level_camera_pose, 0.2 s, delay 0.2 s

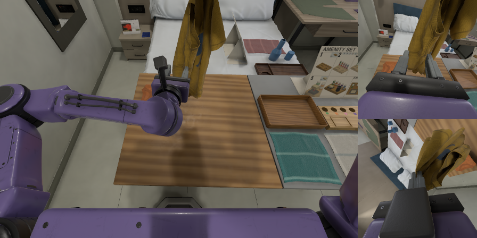R 71 142 474, 35 73 59, -51 67 -54, 3. L -5 321 384, 16 21 96, 99 0 -17, 44. Base. Head 0 57. Camera 757, 0 84 54, 100 0 0
R518536369535573559449567446003 L499580346516521596599500483044 B500500500 E500500

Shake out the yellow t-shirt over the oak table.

R519536368544575549435565460003 L502580345506521598600500494044
